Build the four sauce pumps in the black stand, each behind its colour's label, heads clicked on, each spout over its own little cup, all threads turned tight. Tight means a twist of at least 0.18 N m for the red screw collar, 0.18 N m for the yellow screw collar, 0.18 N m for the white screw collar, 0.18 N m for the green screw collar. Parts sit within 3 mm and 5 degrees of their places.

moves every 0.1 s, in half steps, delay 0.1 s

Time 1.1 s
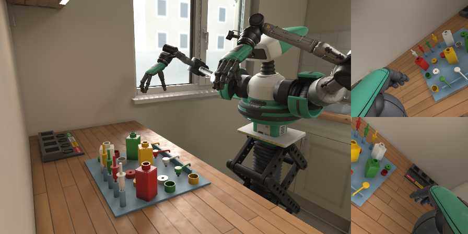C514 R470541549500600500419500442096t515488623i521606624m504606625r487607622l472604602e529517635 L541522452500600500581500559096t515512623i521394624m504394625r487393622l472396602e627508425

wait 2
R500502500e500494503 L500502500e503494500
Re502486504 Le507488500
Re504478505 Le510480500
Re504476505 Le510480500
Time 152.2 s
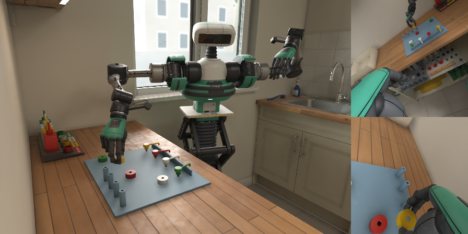C514 R445583443500600499491499400031t515524624i524571625m506570624r490540561l479540555e423522548 L619522537499600500575500566096t515512623i521394624m504394625r487393622l472396602e671518613

R413462558t500511498r500501498l500501498
R412464560
R410466558r500501498l500501498
R410466558
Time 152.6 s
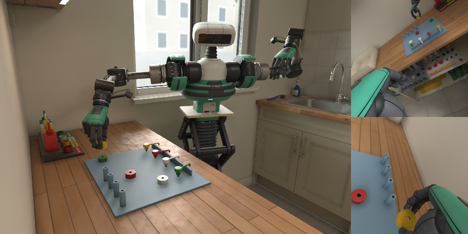C514 R426575455500600499491499400031t515524624i524570625m506570625r490540558l479541553e419527564 L619522537499600500575500566096t515512623i521394624m504394625r487393622l472396602e671518613

R410468558e500522547
R410470558r499501499e503526537
R412470557
R410472558
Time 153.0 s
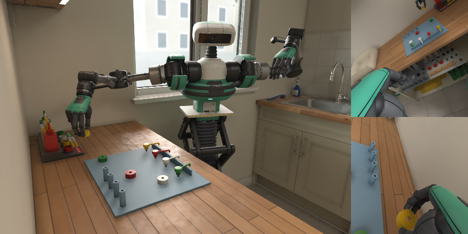C514 R407568468500600499491499400031t515524624i524570625m506570625r490541556l478541551e419532575 L619522536499600500575500566096t515512623i521394624m504394625r487393622l472396602e671517613

R409474560r500502499
R410474558
R410474558
R412476560e500500500
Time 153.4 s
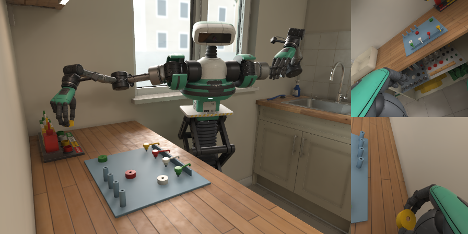C514 R387562480500600499491499400031t515524624i524570625m506570625r490543556l478542551e419534579 L619522537499600500575500566096t515512623i521394624m504394625r487393622l472396602e671517613

R409478560e500498493
R409480560e499492484
R410484558
R412492557
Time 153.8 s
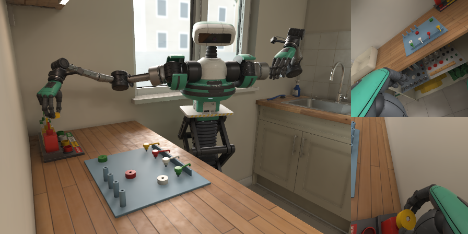C514 R367557493500600499491499400031t515524624i524570625m506570625r490543555l478542551e419533578 L619522537500600500575500566096t515512623i521394624m504394625r487393622l472396602e671517613

R429506547
R448516534
R471512519
hold
